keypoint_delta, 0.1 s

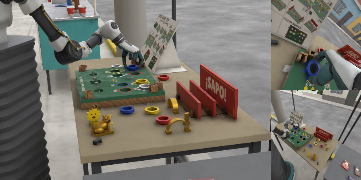R -37 533 2018, 0 100 0, 100 0 -7, 51, tips 16 12 124, 24 78 125, 6 77 125, -10 42 56, -22 42 51. Base. Camera 600, -1 31 95, 100 4 0

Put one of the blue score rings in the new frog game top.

R500506500514499499487499501t500501500i500499500m500500500r500500500l500500500 B500500500
